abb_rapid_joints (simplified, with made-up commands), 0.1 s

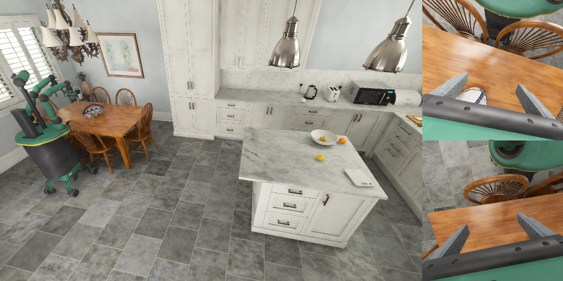R joints 7 -11 -16 90 -3 100 -24, 310 -334 323, 0 1 -100, 0 100 1, 110. L joints -25 26 3 40 -1 114 28, 452 -8 344, 0 1 -100, 0 100 1, 110. Torso joints 601. Base. Camera -1824 -2423 1355, 81 11 -57, 13 -99 -1
T_ROB_R: MoveAbsJ [7.4,-10.6,-16.2,89.8,-3.0,100.4,-23.8], v10, fine, tool0;
T_ROB_R: g_MoveTo 110.0;
T_ROB_L: MoveAbsJ [-25.5,25.8,3.0,40.5,-1.4,113.8,27.6], v10, fine, tool0;
T_ROB_L: g_MoveTo 110.0;
Set_torso [600.8];
Set_base [0.0,0.0,0.0];

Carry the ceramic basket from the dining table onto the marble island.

T_ROB_R: MoveAbsJ [6.9,-11.4,-15.2,90.1,-3.3,100.6,-22.4], v150, fine, tool0;
T_ROB_L: MoveAbsJ [-24.5,24.4,2.9,42.5,-1.0,112.9,26.8], v150, fine, tool0;
Set_base [5.9,-17.9,0.0];
